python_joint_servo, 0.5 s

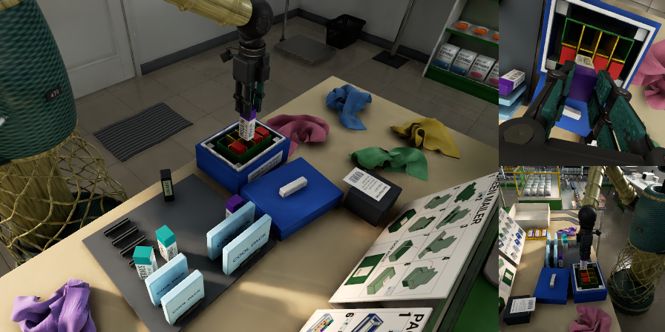R joints 136 3 39 85 -32 -64 71, 783 63 248, 0 0 -100, 45 89 0, 27. Torso joints 598. Base. Camera 969 -676 756, -16 70 -69, 96 28 6
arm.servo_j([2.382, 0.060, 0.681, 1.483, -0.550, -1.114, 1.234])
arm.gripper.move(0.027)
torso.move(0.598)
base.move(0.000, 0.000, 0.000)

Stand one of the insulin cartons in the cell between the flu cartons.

arm.servo_j([2.377, 0.056, 0.682, 1.483, -0.555, -1.109, 1.240])
arm.gripper.move(0.021)
base.move(0.000, 0.000, 0.001)
